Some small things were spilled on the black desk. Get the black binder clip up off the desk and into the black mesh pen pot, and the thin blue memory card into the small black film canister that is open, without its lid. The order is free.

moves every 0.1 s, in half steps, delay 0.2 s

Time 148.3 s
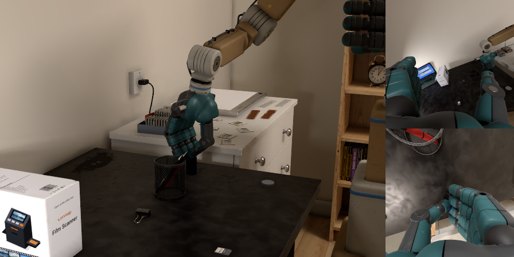C516 R500614612486598514420481557000t500489680i543509684m514509684r486509684l457509684e552530671 L579519501407506536535540585157t500597680i543407683m514407683r486407683l457407683e687521547

Rt500488501i500508500m500508500r500510500l500508500
Rt500487501
Rt500487501r500504500
Rt500489501
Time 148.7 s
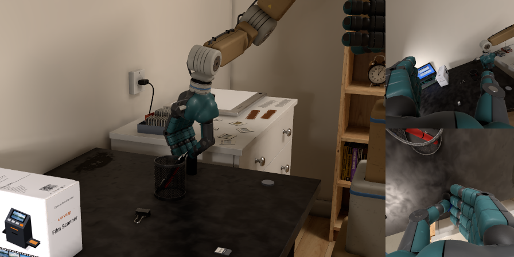C516 R500614612486598514420480557004t500485679i543515684m514515684r486515684l457515684e552530671 L579519501407506536535540585157t500597680i543407683m514407683r486407683l457407683e687521547

Rt500491502
Rt500493502
R502500505
R502498505t500496502
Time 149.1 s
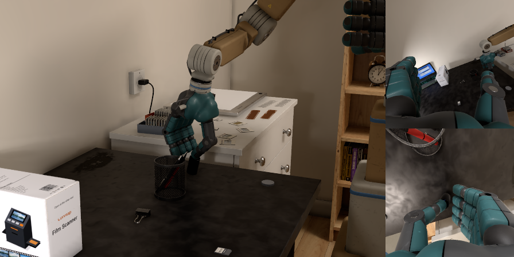C516 R500614612486598513420481557016t500476679i543518684m514518684r486518684l457518684e552530671 L579519501407506536535540585157t500597680i543407683m514407683r486407683l457407683e687521547

Rt500498502
R503498503t500500501
R503496503t500501501
R503496503t500501500
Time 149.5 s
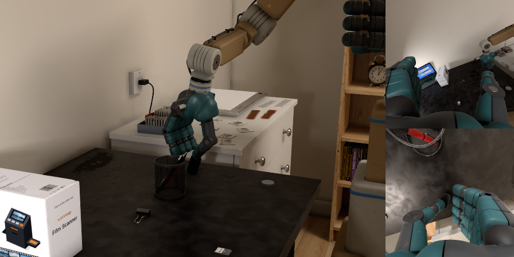C516 R500613612486598513420481557018t500473681i543518684m514518684r486518684l457518684e552530671 L579519501407506536535540585157t500597680i543407683m514407683r486407683l457407683e687521547

R503490503t500504500r500501500
R505482504t500502500i500503500m500503500r500503500l500503500
R513474511t500502499
R521472523t500500499i500503500m500503500r500503500l500503500
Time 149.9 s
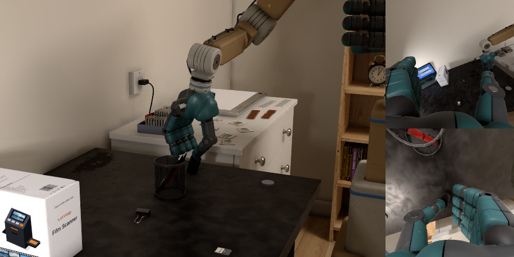C516 R500612612486598514420481557017t500475681i543518684m514518684r486518684l457518684e552529672 L579519501407506536535540585157t500597680i543407683m514407683r486407683l457407683e687521547

R533474536t500498499i500504500m500504500r500504500l500504500
R543480544t500498500i500502500m500502500r500502500l500502500
R538486540t500496500i500503500m500503500r500503500l500503500
R526490527t500497500
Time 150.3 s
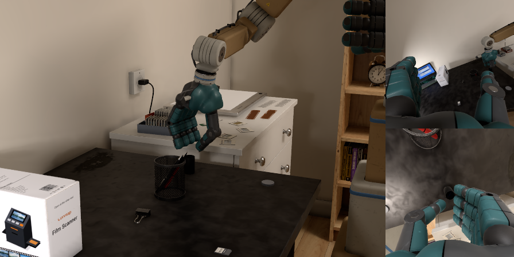C516 R505607618486598514420480557020t500476680i543522684m514522684r486522684l457522684e553527683 L579519501407506536535540585157t500597680i543407683m514407683r486407683l457407683e687521547

R515494512
R505496504
hold
hold
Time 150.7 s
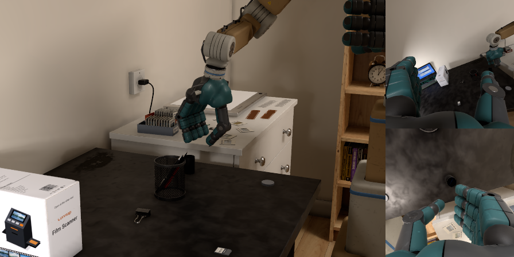C516 R510606623486598514420480557025t500473680i543524684m514524684r486524684l457524684e555526687 L579519501407506536535540585157t500597680i543407683m514407683r486407683l457407683e687520547

hold
hold
hold
R497490490t500495500i500505500m500505500r500505500l500505500
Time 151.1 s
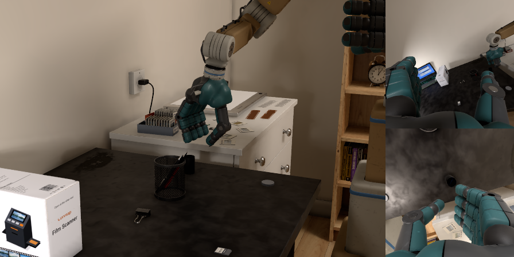C516 R510606623486598514420480557026t500473680i543524684m514524684r486524684l457524684e554526687 L579519501407506536535540585157t500597680i543407683m514407683r486407683l457407683e687521547

R491480477498498499500t500490500i500510500m500510500r500510500l500510500
R483468459498494499500
R476458444498492499500
R467448430496490499500
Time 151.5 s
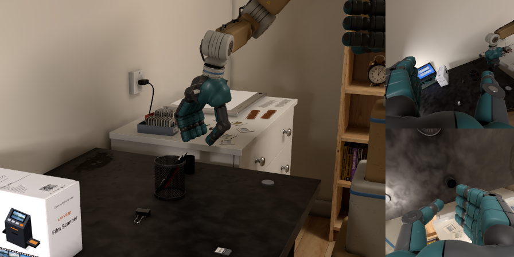C516 R507603618486598513419481556039t500467681i543532684m514532684r486532684l457532684e552525683 L579519501407506536535540585157t500597680i543407683m514407683r486407683l457407683e687520547

R463442422494490498500
R464440420494490498500
R465440423496488499500
R463440422496488500500
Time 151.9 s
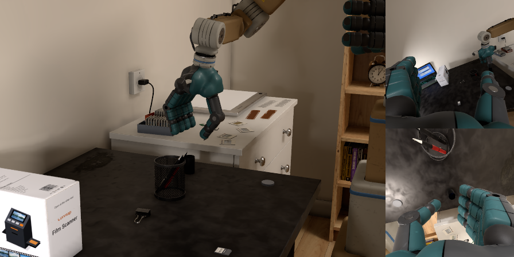C516 R500593603487599509415484551045t500463681i543534684m514534684r486534684l457534684e544523670 L579519500407506536535540585157t500597680i543407683m514407683r486407683l457407683e687521547

R463440422494490500500
R466440421494490498500
R465440423496490499500
R464440420496490500500
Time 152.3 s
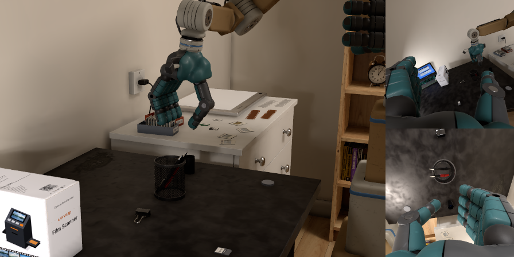C516 R491580583488599504411488543045t500463681i543534684m514534684r486534684l457534684e537519654 L579519501407506536535540585157t500597680i543407683m514407683r486407683l457407683e687521547

R464440420494490500500
R465440423494488500500
R465440423496488500500
R465440423496490500500
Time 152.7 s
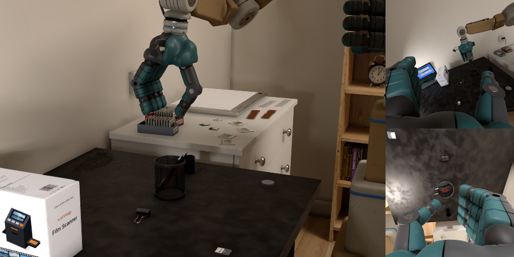C516 R483570568490599500408490537045t500463681i543534684m514534684r486534684l457534684e533511636 L579519500407506536535540585157t500597680i543407683m514407683r486407683l457407683e687521547

R465440423494490500500
R469444428494490500500
R474450439495492502500
R482462457497494503500
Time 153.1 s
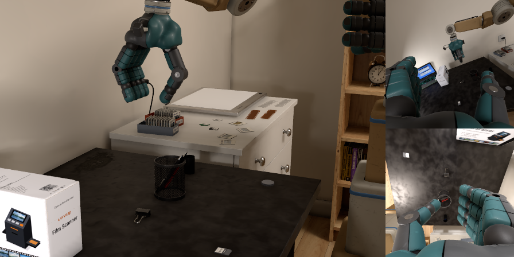C516 R474558550492600496405494530045t500463681i543534684m514534684r486534684l457534684e532498616 L579519500407506536535540585157t500597680i543407683m514407683r486407683l457407683e687521547

R490474475
R499486491
hold
hold
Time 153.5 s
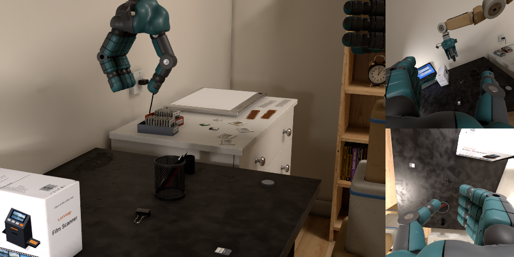C516 R470551541492600495404494526045t500463681i543534684m514534684r486534684l457534684e533488606 L579519500407506536535540585157t500597680i543407683m514407683r486407683l457407683e687521548

hold
R506500502 L504500501
R506510502e506494479 L504510501e492500488
R507520505e503508482 L506520502e491514490
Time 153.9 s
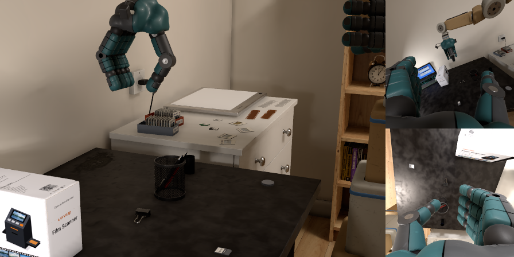C516 R470552541491599494404493526045t500463681i543534684m514534684r486534684l457534684e533489606 L579520501407506536535540585157t500597680i543407683m514407683r486407683l457407683e687521547

R508528507e504520484 L505530504e493524491
R505532504498500499500e505520482 L503536503e491526490
R506544507e505524481 L503546503e491530490
R507546505e505526481 L503546503e491530490
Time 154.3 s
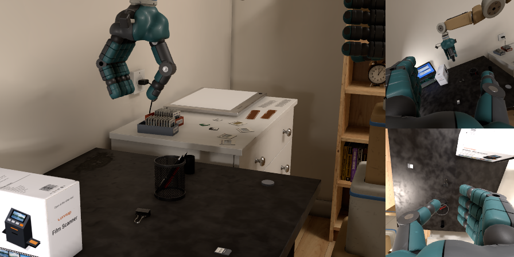C516 R470558540491599494404493526045t500463681i543534684m514534684r486534684l457534684e533496606 L579525501407506536535540585157t500597680i543407683m514407683r486407683l457407683e687528547

R507542505e505526481 L503542503e491530490
R507536505e505526481 L503538503e491530490
R507534505e505526482 L506536502e493530489
R507536505e505526482 L506536502e493530489
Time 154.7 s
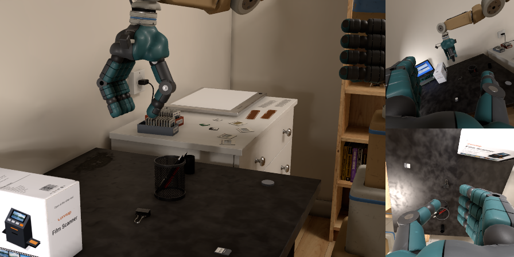C516 R470569540492600494404494526045t500463681i543534684m514534684r486534684l457534684e533505606 L579536501407506536535540585157t500597680i543407683m514407683r486407683l457407683e687538548

R506538507e505526481 L503540503e491530490
R507534505e505526482 L503536503e491530490
R507534505e505526482 L503536503e491530490
R507534505e505526482 L504536501e493530489
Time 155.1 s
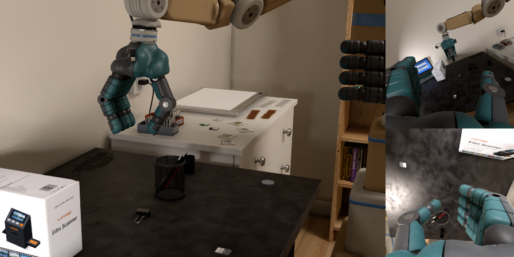C516 R470579541492599494404494526045t500463681i543534684m514534684r486534684l457534684e533515606 L579547501407506536535540585157t500597680i543407683m514407683r486407683l457407683e687547548

R507536505e505528482 L504538501e493530491
R507536505e505528482 L503536503e493530491
R505536504e505526482 L503536503e493530491
R505532504e503526482 L503534503e493530491
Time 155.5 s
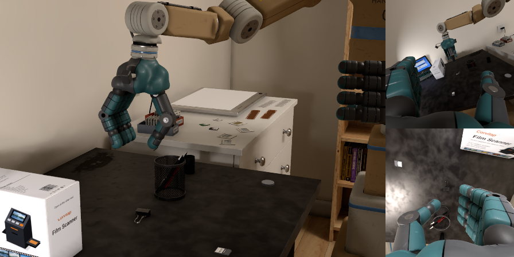C516 R470587541492599494404494526045t500463681i543534684m514534684r486534684l457534684e532524606 L579555501407506536535540585157t500597680i543407683m514407683r486407683l457407683e687556547

R507532505e503528482 L504536501e493532489
R507536505e505530482 L504538501e493532491
R505538504e505530482 L503538503e493532491
R505536504e502530484 L503536503e493532491
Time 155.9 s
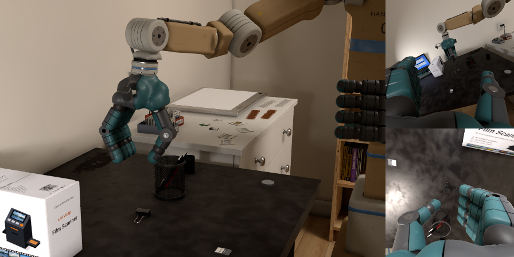C516 R470595541492600494404494526045t500463681i543534684m514534684r486534684l457534684e532533607 L579563501407506536535540585157t500597680i543407683m514407683r486407683l457407683e687565547

R505532504e502530484 L503534503e493532491
R505534504e502530484 L504536501e493532491
R505534504e502532484 L504536501e493534491
R505530504e501532485 L504532501e495536492
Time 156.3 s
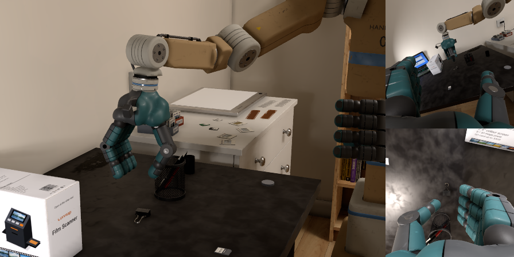C516 R470604541492599494404494526045t500463681i543534684m514534684r486534684l457534684e532543607 L579572501407506536535540585157t500597680i543407683m514407683r486407683l457407683e687575547

R505520504e499530485 L503522503e495532490
R505510504e501514485 L503512503e493518491
hold
hold
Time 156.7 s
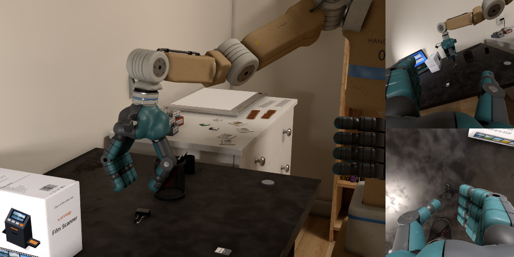C516 R470611541492599494404494526045t500463681i543534684m514534684r486534684l457534684e531551608 L579579501407506536535540585157t500597680i543407683m514407683r486407683l457407683e687583547

hold
hold
hold
R506506502
